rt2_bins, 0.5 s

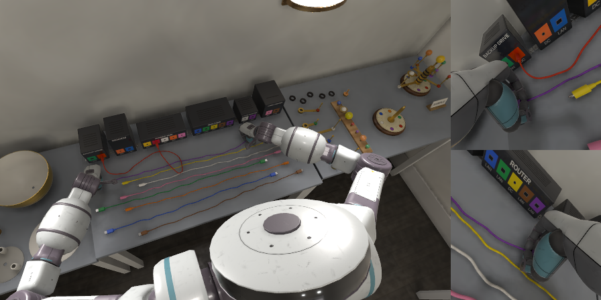R 674 -288 0, -4 -11 -99, 98 19 -6, 0, tips 24 48 133, 28 69 135, 9 55 89. L 664 468 1, -7 10 -99, -100 -7 6, 0, tips 24 -48 133, 28 -68 135, 9 -55 88. Base. Camera 52 148 1269, 42 -21 -88, -33 -94 7

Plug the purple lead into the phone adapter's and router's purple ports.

0 129 127 141 129 127 134 255 128 128 128 128 128 128 128 128 127 129 116 148 128 127 121 255 128 128 128 128 128 128 128 128 128 128 128 128
